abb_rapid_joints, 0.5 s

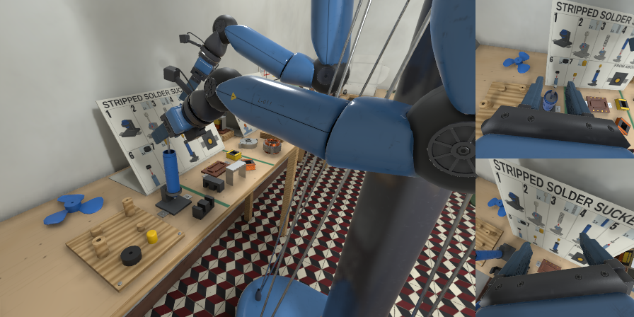R joints 25 -16 131 12 -82 150, 423 -327 269, 58 -4 -82, 8 -99 11, 94. L joints -45 -14 110 -13 -41 -164, 419 -78 216, 68 -47 -56, -57 -82 0, 45. Torso joints 845. Base. Camera 234 444 413, 2 -90 -44, -100 -3 2
T_ROB_R: MoveAbsJ [25.3,-16.3,131.3,12.0,-81.8,150.2], vmax, fine, tool0;
T_ROB_R: g_MoveTo 94.0;
T_ROB_L: MoveAbsJ [-45.2,-14.4,109.7,-13.2,-40.6,-164.2], vmax, fine, tool0;
T_ROB_L: g_MoveTo 44.9;
Set_torso [845.0];
Set_base [0.0,0.0,0.0];

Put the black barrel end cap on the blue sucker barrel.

T_ROB_L: MoveAbsJ [-45.6,-14.6,110.5,-14.0,-41.9,-163.2], vmax, fine, tool0;
T_ROB_L: g_MoveTo 63.6;
Set_base [0.1,0.1,0.0];
